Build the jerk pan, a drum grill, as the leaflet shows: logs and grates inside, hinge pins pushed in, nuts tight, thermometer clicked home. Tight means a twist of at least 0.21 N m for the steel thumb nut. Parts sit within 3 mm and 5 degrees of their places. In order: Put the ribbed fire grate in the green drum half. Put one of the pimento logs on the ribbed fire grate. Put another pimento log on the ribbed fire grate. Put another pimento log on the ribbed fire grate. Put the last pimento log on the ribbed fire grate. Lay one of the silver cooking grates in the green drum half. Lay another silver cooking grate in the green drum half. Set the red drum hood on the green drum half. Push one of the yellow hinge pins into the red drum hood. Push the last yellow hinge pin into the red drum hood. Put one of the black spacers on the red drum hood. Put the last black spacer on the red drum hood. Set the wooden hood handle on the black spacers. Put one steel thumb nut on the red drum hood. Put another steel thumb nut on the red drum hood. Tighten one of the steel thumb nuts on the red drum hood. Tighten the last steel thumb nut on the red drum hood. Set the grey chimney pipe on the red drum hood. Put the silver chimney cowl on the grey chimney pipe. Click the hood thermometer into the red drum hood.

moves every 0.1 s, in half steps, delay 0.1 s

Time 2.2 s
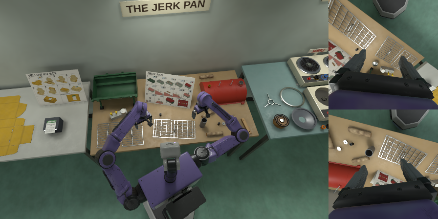C561 R563828420500600500414500450094e623809373 L464814394500600500414500450094e422766321

hold
R500496500 L500496500
R500484500e500486500 L500484500e500486500
R500468500e500468500 L500468500e500468500
R500450500e500452500 L500450500e500450500
R499436497e499442504 L501436498e503440499
R499430497e498442506 L501430498e503438499
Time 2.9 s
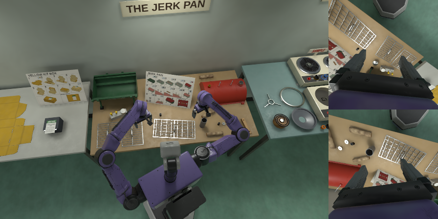C561 R563823420500600500414500450094e623803373 L464809394500600500413500450094e422760321

R498430499e498440506 L500432500e503438499
R500436500e499440502 L500438500e500440500
R500440500e500440500 L498440499e500440500
R500442500e500440500 L498442499e500442500
R500442500e500442500 L498442499e500442500
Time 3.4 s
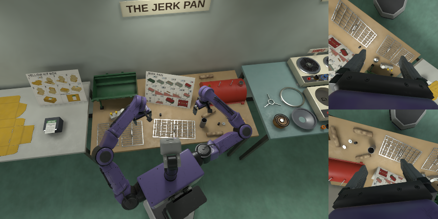C561 R563809420500600500414500450094e623791373 L464796394500600500413500450094e422748321

R500442500e500442500 L500442500e500442500
R500444500e501442498 L500446500e500442500
R500454500e502442494 L500454500e497446501
R500468500e503454493 L500468500e495460502
hold
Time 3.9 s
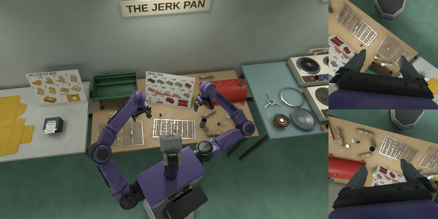C561 R563799420500600500414500450094e623779373 L464785394500600500413500450094e422737321

hold
hold
hold
hold
L496500505504500501500
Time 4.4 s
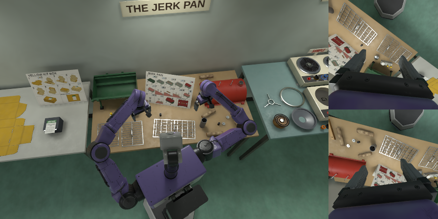C561 R563797420500600500414500450094e623778373 L464784394500600500413500450094e422736322

L487500512509500506500
L475500524517498511500
L463496539526498517500
L453492552535498521500
L445484566544500524500
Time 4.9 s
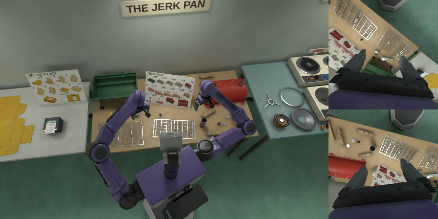C561 R563797420500600500414500450094e623778373 L459784399493599512414500449094e421735320

L439474577553502528500
L435460586561504531500e491486475
L436444590568508534500e490482470
L443426593573514534500e490482466
L454408592576522535500e486484464
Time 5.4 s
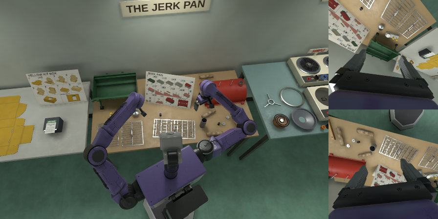C561 R563797420500600500414500450094e623778373 L447776416475583550412502452094e419733316

L472394586579530534500e485484462
L495382576581540535500e482484458
L524380559579550534500e483484457
L553382541573560532500e481486456
L578396521566568524500e480490458
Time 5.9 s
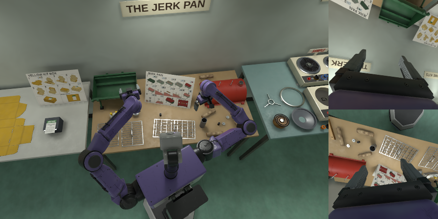C561 R563797420500600500414500450094e623778373 L447754431481538590402501479094e416730308

L595414504555576513500e479496461
L604436488542578502500e475504471
L604462477526580489500e473512481
L595486467508580480500e470518490
L582514457490578477500e469522496
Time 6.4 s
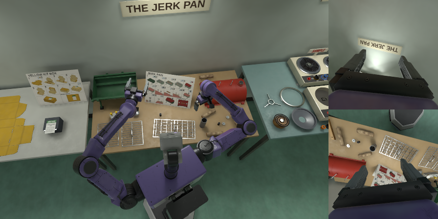C561 R563797420500600500414500450094e623778373 L466741429530511595405500530094e411730303

L565544446471572480500e468524498
L546572434457566489500e470526499
L522596425442556498500e470526499
L496616419432546509500e472526500
L469630416426534518500e475524498
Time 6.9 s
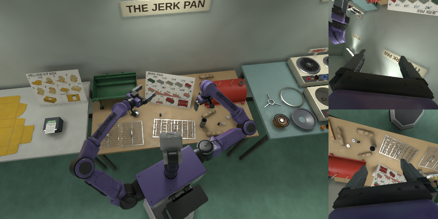C561 R563797420500600500414500450094e623778373 L475754417568530568426521564094e405735302

L442638419420522526500e477522499
L416638419419510534500e479522498
L396634421421498541500e481520499
L378624423426488546500e482520497
L368612427432480550500e484518498
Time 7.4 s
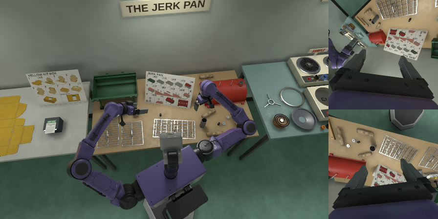C561 R563797420500600500414500450094e623778373 L459781401560572536424536554094e401739301

L361598433439474551500e484518498
L360582440445472551500e487516501
L363566445451470552500e489514500
L371552450459470548500e491512501
L382538455467470545500e492512499
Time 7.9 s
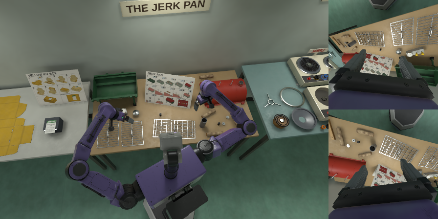C561 R563797420500600500414500450094e623778373 L432797389526596512406522527094e398742301

L397528461475474542500e492510499
L414518467479478535500e494508500
L432512475484482528500e496506500
L453506483490486520500e497504501
L471504491
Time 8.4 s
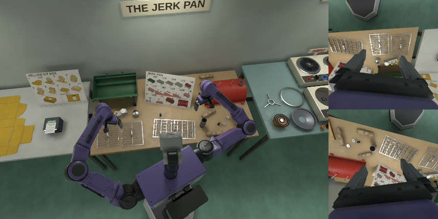C561 R563797420500600500414500450094e623778373 L416801383503600501401503510094e396744300

L486502497498496506500
L494500498
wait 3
L500500500
R498500499
R496502500499500502500
R490506503496498505500
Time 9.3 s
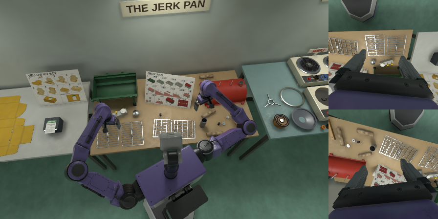C561 R563797420500600500414500450094e623778373 L414801383500600500400500509094e396744300

R483512506493496508500
R472516510490494509500
R464520514489494511500
R457522515488492513500
R449524518486492514500
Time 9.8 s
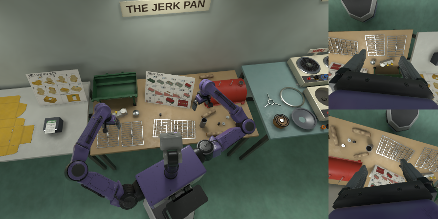C561 R559800421495600495415493447094e621780377 L414801383500600500400500509094e396744300

R443524518487490512500
R439524523487490510500e463512548
R438522525490490509500e465492544 Le500496500
R439520529491490507500e465478540 Le502496501
R442516533494492504500e462464536
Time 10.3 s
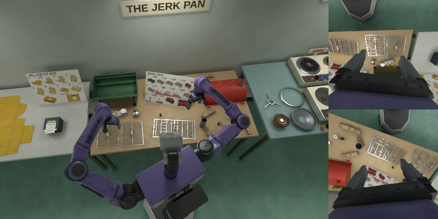C561 R548805426488598485420482443094e615781385 L414802383500600500400500509094e396744300

R446512539498494499500e459454537
R455508547502496494500e459444533
R472504549506500491500e465442523
R487502553508504490500e471440512
R504496555510508491500e477440504
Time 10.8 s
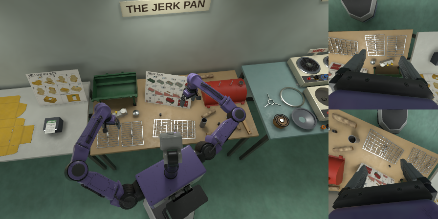C561 R539807434490598484422482441094e607771391 L414802383500600500400500509094e397744300

R516490556513510490500e482440497
R527486556515510489500e487442490
R535484553515512489500e490448487
R539482548515512491500e495456485
R539480542514512493500e498462484
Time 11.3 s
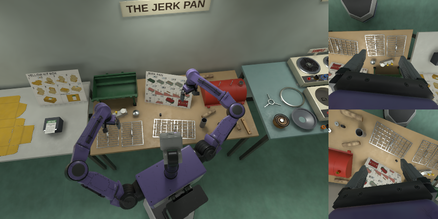C561 R543805445496600493417493445094e604760390 L414802383500600500400500509094e397744300

R536482534513510494500e500468485
R528486526510508496500e499474487
R519490516
hold
hold
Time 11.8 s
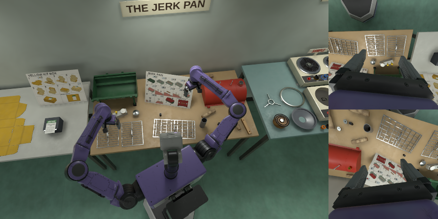C561 R549802450499600500414499450094e604755388 L414802383500600500400500509094e396744300

hold
R500502500
R494514493500504500500
R486530486500508500460
R474558472500514500460
R465580464500518500460
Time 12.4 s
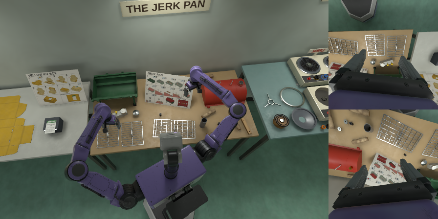C561 R548804450500600500412500452064e605756388 L414801383500600500400500509094e397744300

R458600455500522500481
R453610451500524500500e500522511
R450614448500526500500e494520515
R450614448500526500500e488518519
R450614448500526500500e480512522
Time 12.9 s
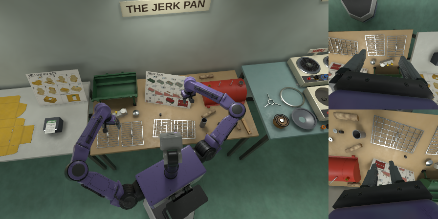C561 R539825441500600500406500466034e604760390 L414802383500600500400500509094e397744300

R450616448500526500500e470504527
R450616448500526500500e464506531
R451618450499526502500
R453618451499528502500
R454620453499528502500
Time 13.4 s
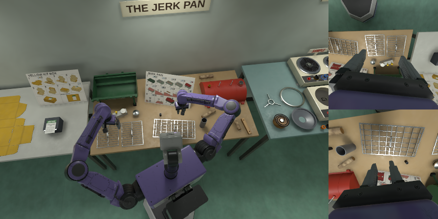C561 R529848431501600500401501484034e596761396 L414802383500600500400500509094e396744300

R457620457502528501500e432514541
R462616461502526501500e430524541
R473602472502520501500
R483586483499516502500
R492566493
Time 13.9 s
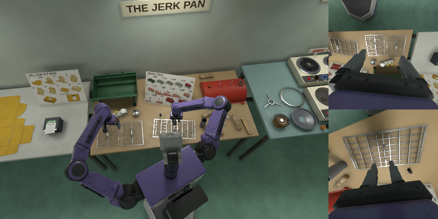C561 R521871423501600500400501501034e583764404 L414802383500600500400500509094e397744300

R497550497
R498530499
hold
hold
hold
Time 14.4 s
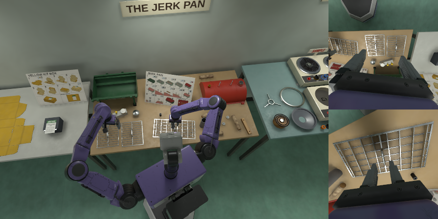C561 R521879423501600499400501504034e580767406 L414802383500600500400500509094e397744300

hold
R500514500
R500532500
R499554502e482530512
R501566503502502501500e472538515
R499570502e475540514
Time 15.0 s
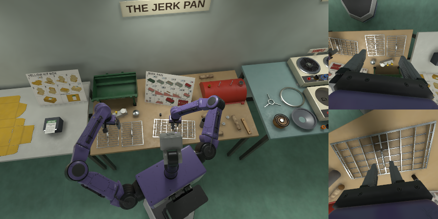C561 R521884423501600499400501504034e577771408 L414801382500600500400500509094e397744300

R500564500e471536512
R500550500e479532509
R500536500
R500522500
hold
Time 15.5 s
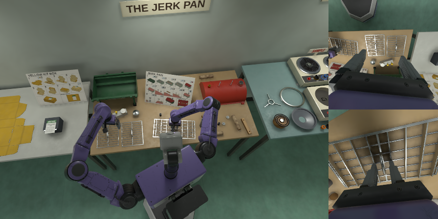C561 R521895423500600500400500505034e573776410 L414802383500600500400500509094e396744300

hold
hold
R500500500500500500465
hold
hold
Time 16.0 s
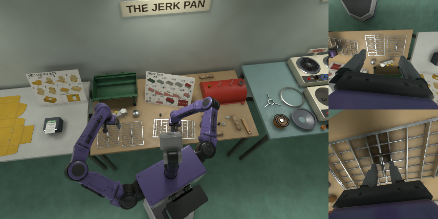C561 R521896423500600500400500505009e573777410 L414802383500600500400500509094e396744300

hold
R500500500500500500500
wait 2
R500480500
R500458500
R499418502e534454486
R498386499e550440477
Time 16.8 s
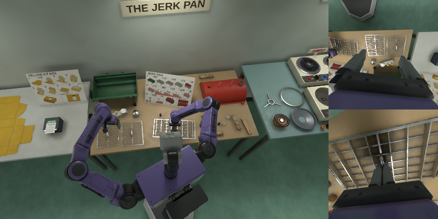C561 R521893423500600500400500505007e575774409 L414802383500600500400500509094e396744300

R498356499e558434469
R499346497e560434464
R498342499e560436459
R498346499e556442458
R498350499e549448457
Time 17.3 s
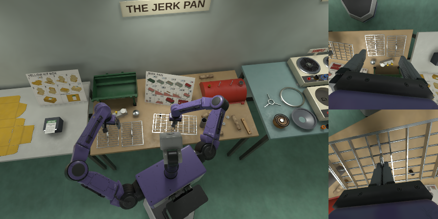C561 R521866423500600500400500505007e587761402 L414802383500600500400500509094e397744300

R499358497e540454460
R499382497e531464467
R499410497
R498444499
hold
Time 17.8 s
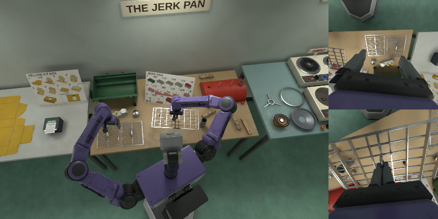C561 R521843423500600500400500505007e593754395 L414802383500600500400500509094e396744300

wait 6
R499494497
hold
hold
B503500503
B511500511
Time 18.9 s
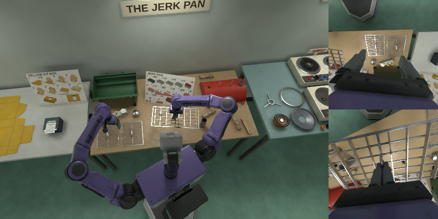C561 R521841423500600500400500505007e593753395 L414802383500600500400500509094e396744300

B524500523
B537501536
L490506504 B549502547
R490500504 B558503556
B565504561
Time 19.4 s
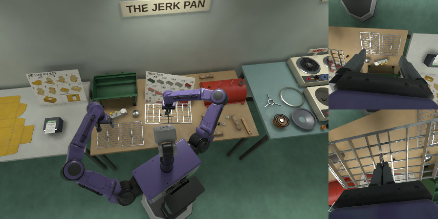C561 R498841436500600500400500494007e568753421 L396801385500600500400500498094e386744301

B569504566
R497494497 B570504567
B569504565
R499494497 B565504563
B559503556
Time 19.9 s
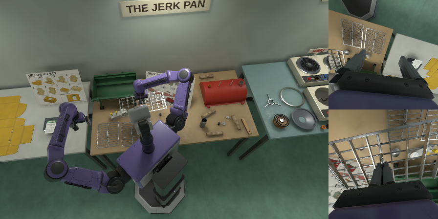C561 R445841456500600500404500472007e517753457 L358802383500600500403500475094e367744299

B551503547
B540502537
R508492497 B527501526
L508496497 B514501512
R512492498 L510494497499500502500
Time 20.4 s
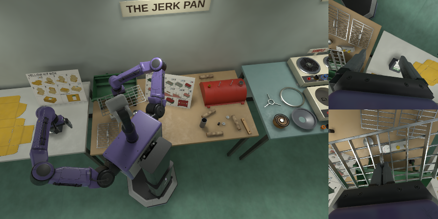C561 R410842462501600500409501459007e487753471 L334802378501600500408501462094e357744296

hold
hold
R501494498
hold
L498502499
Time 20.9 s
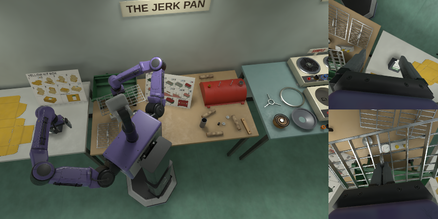C561 R411841463500600500409500459007e488753471 L335801378500600500408500462094e357744297

hold
hold
hold
hold
hold
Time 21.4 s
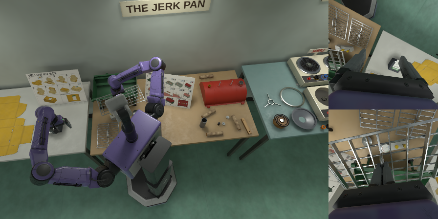C561 R411841462500600500409500459007e488753471 L335802378500600500408500462094e357744297

R491494516500502500500
R483492536500506500500
R467490571500512500500
R453488600502516501500e464506503
R443488619502520501500e449512503
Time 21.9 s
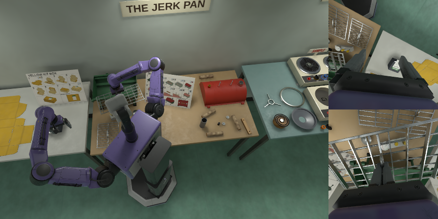C561 R408841469500600500408500462007e484753471 L335802378500600500408500462094e357744297

R439488631502522501500
R437492634502522501500
R437496634502524501500
R440510627502524501500
R445522616502524501500e413550497
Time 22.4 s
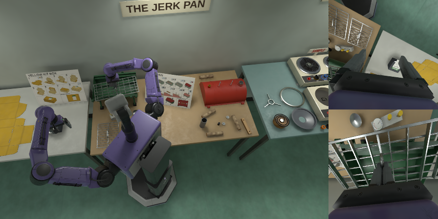C561 R396840495501600499403501476007e469758471 L335802378500600500408500462094e357744297

R459536585502520501500
R475542552502514501500
R491540522502508501500
R498530506
R501516498
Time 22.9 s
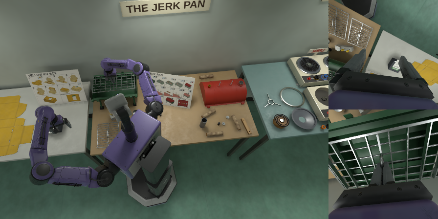C561 R390849509501600500401501487007e459766471 L334802378500600500408500462094e357744297

R501506496
hold
hold
hold
hold
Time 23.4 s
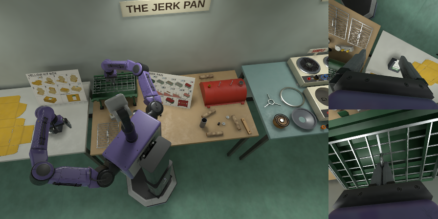C561 R390851509501600500401501487007e459766471 L335802378500600500408500462094e357744297

hold
hold
R501492498
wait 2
R501508498
R499528497
R499552497501500498500
R501566498
R501574496
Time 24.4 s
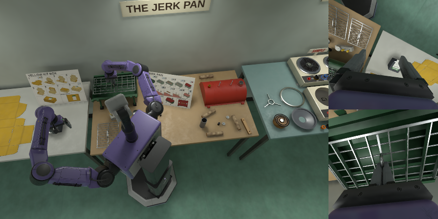C561 R390856509501600500401501487007e457770471 L335802378500600500408500462094e357744297

R503574499e484546502
R501560496
R503546499
R501530498
R501522498
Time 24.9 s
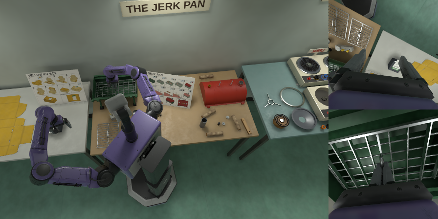C561 R390870509501600500401501488007e454777471 L335802378500600500408500462094e357744297

hold
R501506498500500500518
hold
hold
hold
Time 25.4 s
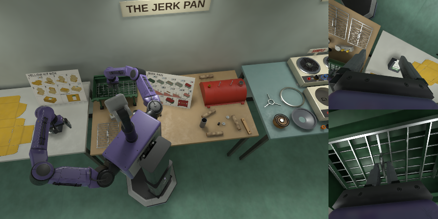C561 R390873509501600500401501487025e453778471 L335802378500600500408500462094e357744297

hold
hold
hold
hold
R500502500
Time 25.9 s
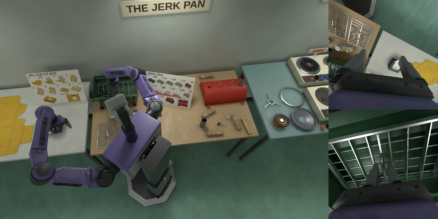C561 R390873509501600500401501487025e453778471 L335802378500600500408500462094e357744297

hold
hold
R500500500
hold
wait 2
R500482500
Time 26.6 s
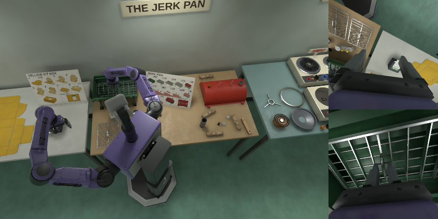C561 R390873509501600500401501487025e453779471 L335802378500600500408500462094e357744297

R502462501
R504430506
R511408511
R528398533
R545402555e552464510
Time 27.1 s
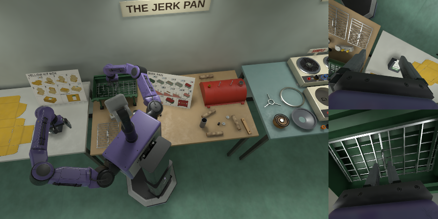C561 R391860511501600501401501487025e457771472 L335802378500600500408500462094e357744297

R565416574
R579426583
R590430577499500502500
R598428563
R606426536
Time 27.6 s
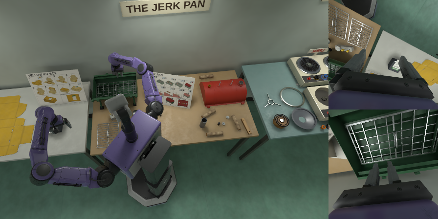C561 R406844525500600500401500487025e470766475 L335802378500600500408500462094e357744297

R610424510e619472505
R611428480e636480499
R608432457e646496492
R603438442e643514487
R591444435e632538484
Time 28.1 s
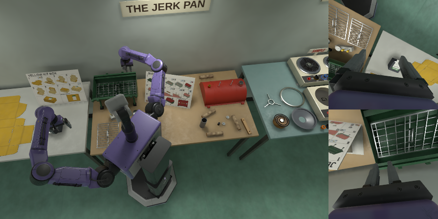C561 R428830522499600501401499488025e496763474 L335802378500600500408500462094e357744297

R573456443e602554487
R550468456e571556490
R529482475e536540495
hold
hold
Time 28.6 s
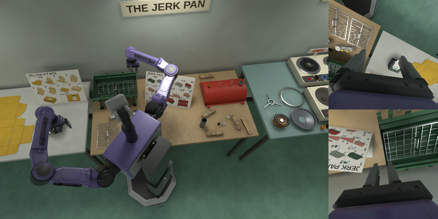C561 R438824514500600501401500487025e511773472 L335802378500600500408500462094e357744297

hold
hold
B499500499
B496500494
B488500483
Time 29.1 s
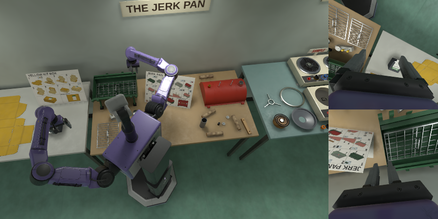C561 R440824514500600500401500488025e512772471 L335802378500600500407500462094e357744297

B479501471
R510498497 L508496501 B470501462
B463501456
R508496497 B457501447
L501500496 B452502436
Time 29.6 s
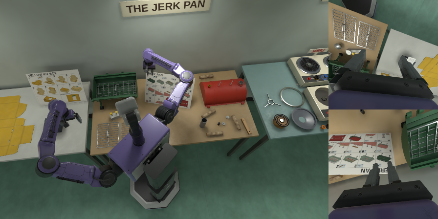C561 R481824507500600500400500505025e545773452 L355802391500600500402500478094e363744307

R503498499 L501500498 B449502428
B446503423
B446503422
B446503421
B449502425
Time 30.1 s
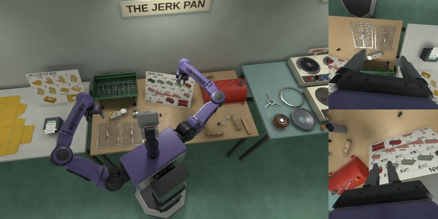C561 R546824479500600500405500532025e592773409 L393801401500600500400500506094e377744319

B452502429
R494498500500500500500 B457501436
B463501444
B471500455
B479500466
